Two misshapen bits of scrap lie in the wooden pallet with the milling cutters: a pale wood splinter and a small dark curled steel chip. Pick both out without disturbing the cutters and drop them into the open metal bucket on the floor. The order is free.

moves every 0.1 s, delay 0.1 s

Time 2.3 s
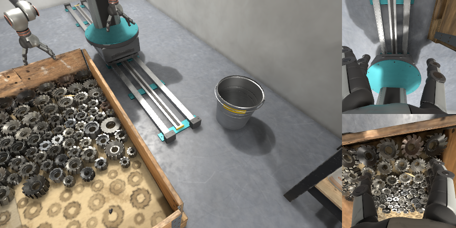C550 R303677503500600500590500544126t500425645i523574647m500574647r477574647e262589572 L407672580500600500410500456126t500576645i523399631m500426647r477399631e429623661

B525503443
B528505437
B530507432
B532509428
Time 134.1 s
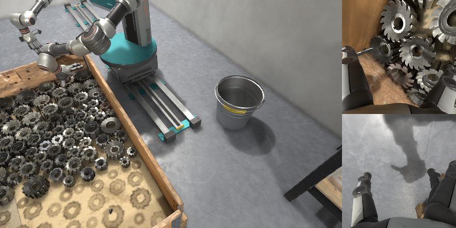C550 R244721590500600500580500440126t500424645i523602629m500574647r477602629e282643664 L342717503517588545468548418126t500602625i523402633m500397628r477399631e409630469

L501508501505500498500
L500511500503500499500e494505506
L500513499
L500512499501500500500
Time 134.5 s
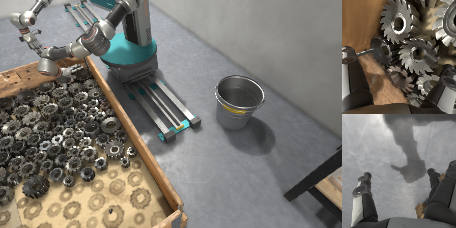C550 R244721590500600500580500440126t500424645i523602629m500574647r477602629e282643664 L342721504519584550470554421126t500602625i523402633m500397628r477400631e408633472

L500513500
L500514500r500496496
L500511499r500495495
L499507499r500496496
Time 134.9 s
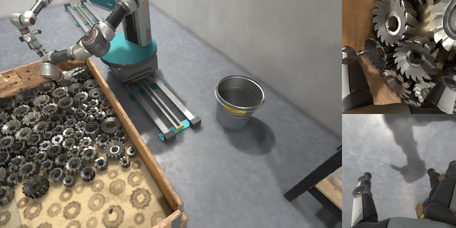C550 R244721590500600500580500440126t500424645i523602629m500574647r477602629e282643664 L342727503519584551470555422126t500602625i523402633m500397628r477400631e406637475

hold
L500501501
hold
hold
L498499501502497499500
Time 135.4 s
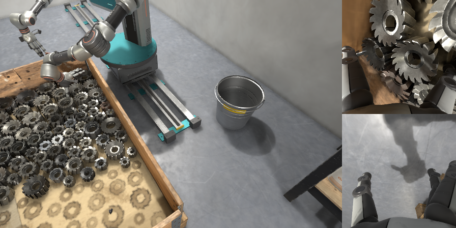C550 R244721590500600500580500440126t500424645i523602629m500574647r477602629e282643664 L342728503519584551469554422126t500603625i523402633m500397628r477399631e406638475

L495497503504493498500
L493496504505491498500
L492496503505491498500t500499500
L493497503506491499500
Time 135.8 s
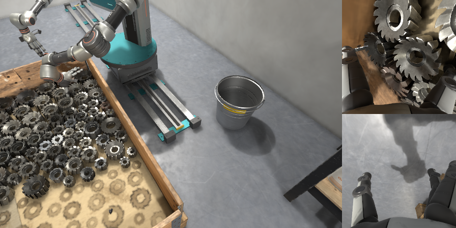C550 R244721590500600500580500440126t500424645i523602629m500574647r477602629e282643664 L339727505516581557479559422126t500604624i523402633m500397628r477400631e406639476

L494497502506491499500
L496498501503494500500
L498500501501498500500
L500500500
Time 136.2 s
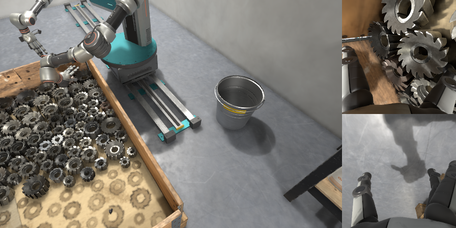C550 R244721590500600500580500440126t500424645i523602629m500574647r477602629e282643664 L337726506510577563487563424126t500602625i523402633m500397628r477400631e406640476

hold
hold
hold
L501499499
L503499499499500500500
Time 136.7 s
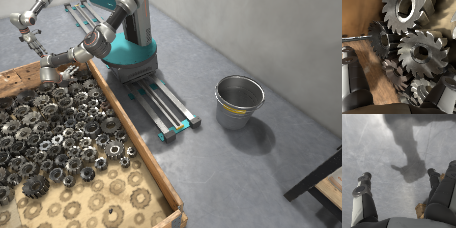C550 R244721590500600500580500440126t500424645i523602629m500574647r477602629e282643664 L337725506510577563487564424126t500602625i523402633m500397628r477400631e406640476

L504500498498499500500
L504501497498498500500
L503502497499498501500e505496495
L502502499499498501500
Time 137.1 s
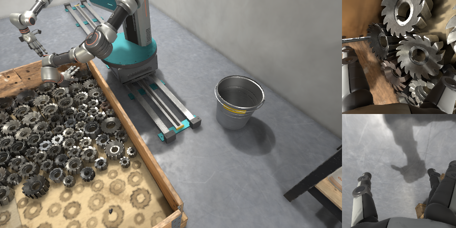C550 R244721590500600500580500440126t500424645i523602629m500574647r477602629e282643664 L339726504509579561489562422126t500602625i523402633m500397628r477400631e409639474

hold
L500502500
hold
L501501500
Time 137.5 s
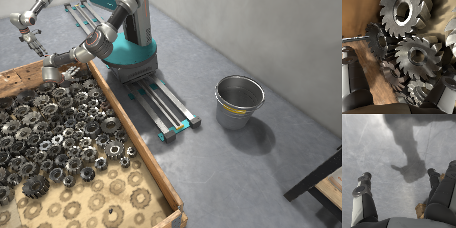C550 R244721590500600500580500440126t500424645i523602629m500574647r477602629e282643664 L339726504507579560489561421126t500601625i523402633m500397628r477400631e410638473

Lt500501499
Lt500502499
hold
hold
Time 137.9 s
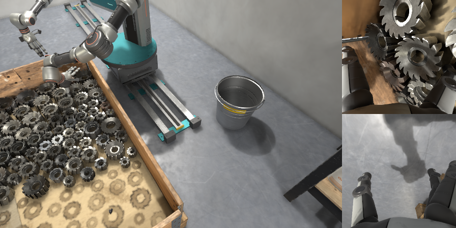C550 R244721590500600500580500440126t500424645i523602629m500574647r477602629e282643664 L339726504507580560489561421126t500602625i523402633m500397628r477400631e410638473

hold
L501501500
L502500500
L503500500
L504500499
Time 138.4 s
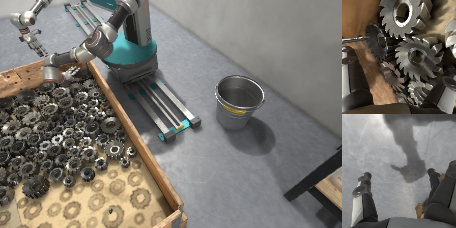C550 R244721590500600500580500440126t500424645i523602629m500574647r477602629e282643664 L340726504508580560489561421126t500603625i523402633m500397628r477400631e410638473

L504501499
L503501500
hold
L501500500
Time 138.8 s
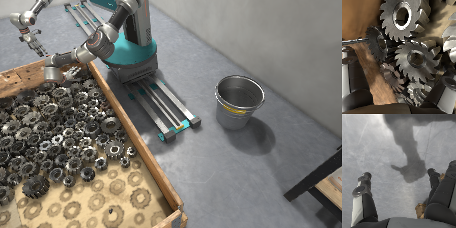C550 R244721590500600500580500440126t500424645i523602629m500574647r477602629e282643664 L341726504507580560489561421126t500603624i523402633m500397628r477400631e412638472

hold
hold
hold
L500499500t500499500
L500498501
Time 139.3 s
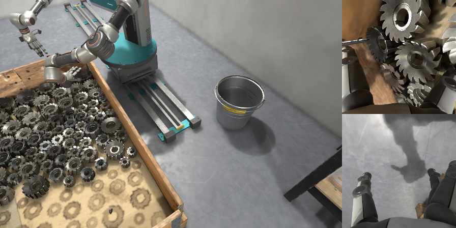C550 R244721590500600500580500440126t500424645i523602629m500574647r477602629e282643664 L341726504508579560489561421126t500603624i523402633m500397628r477400631e412638472

L499497501502504499500
L499496501503508499500
L499496502504510499500
L498496501505510499500
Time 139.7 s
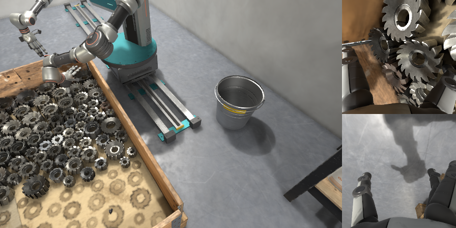C550 R244721590500600500580500440126t500424645i523602629m500574647r477602629e282643664 L341725504512578562485563424126t500601625i523402633m500397628r477400631e409638474

L498498501505509499500
L499499501503508499500
L500500500
hold
